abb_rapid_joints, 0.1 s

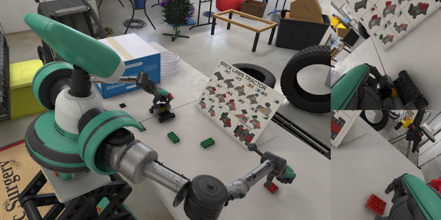R joints 89 79 -89 80 81 -41 13, 594 -526 788, -1 -1 -100, 99 -13 -1, 35, tips 15 13 124, 15 81 126, 6 43 74, -10 40 66, -22 39 60. L joints 61 47 -58 115 36 -76 51, 556 128 797, 0 0 -100, -99 14 0, 16, tips 17 -25 107, 17 -67 108, 6 -45 62, -10 -42 56, -22 -42 51. Torso joints 172. Base. Camera -144 -707 1629, 52 60 -62, 76 -65 1
T_ROB_R: MoveAbsJ [88.8,78.6,-89.0,79.8,80.5,-40.7,13.4], vmax, fine, tool0;
T_ROB_R: g_MoveTo 34.6;
T_ROB_R: Set_thumb [15.1,12.9,124.4];
T_ROB_R: Set_index [14.9,81.5,125.8];
T_ROB_R: Set_middle [5.8,43.4,73.8];
T_ROB_R: Set_ring [-9.9,40.1,66.2];
T_ROB_R: Set_little [-21.7,38.7,59.5];
T_ROB_L: MoveAbsJ [61.0,47.2,-57.8,115.1,36.1,-75.6,50.7], vmax, fine, tool0;
T_ROB_L: g_MoveTo 16.2;
T_ROB_L: Set_thumb [17.4,-24.8,106.9];
T_ROB_L: Set_index [17.3,-66.7,107.6];
T_ROB_L: Set_middle [6.4,-45.2,62.5];
T_ROB_L: Set_ring [-10.1,-41.9,56.3];
T_ROB_L: Set_little [-21.9,-41.6,51.0];
Set_torso [172.0];
Set_base [0.0,0.0,0.0];

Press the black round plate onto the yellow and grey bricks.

T_ROB_R: MoveAbsJ [88.8,78.5,-89.0,79.6,80.5,-40.7,13.4], vmax, fine, tool0;
T_ROB_R: g_MoveTo 34.8;
T_ROB_R: Set_thumb [15.2,12.8,124.4];
T_ROB_R: Set_index [14.9,81.7,125.9];
T_ROB_R: Set_middle [5.8,43.0,73.0];
T_ROB_R: Set_ring [-10.0,40.2,65.9];
T_ROB_R: Set_little [-21.2,39.3,59.2];
T_ROB_L: MoveAbsJ [60.9,47.1,-57.9,114.9,36.1,-75.5,50.7], vmax, fine, tool0;
T_ROB_L: g_MoveTo 1.2;
T_ROB_L: Set_thumb [17.0,-29.9,104.5];
T_ROB_L: Set_index [18.7,-58.8,105.2];
T_ROB_L: Set_middle [6.4,-44.5,63.0];
T_ROB_L: Set_ring [-10.2,-42.1,56.2];
T_ROB_L: Set_little [-21.2,-40.8,51.6];
Set_base [-0.1,0.0,0.0];
